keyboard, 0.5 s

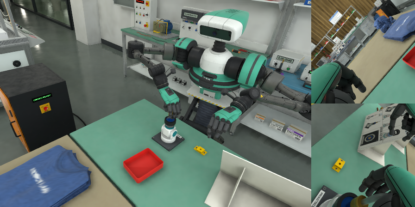R 107 580 811, -1 100 1, 69 1 -72, 45, tips 15 17 124, 21 77 125, 3 77 125, -12 77 122, -27 79 110. L 261 536 605, -25 91 -32, 80 38 46, 19, tips 15 -23 124, 15 -71 125, 6 -43 74, -10 -40 66, -22 -40 59. Base. Camera 763, 3 55 84, 100 -5 0

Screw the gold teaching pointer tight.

R> d1 q6 x1 thumb 0 1 0 index -1 -1 0 middle 0 -1 0 ring 0 -2 0
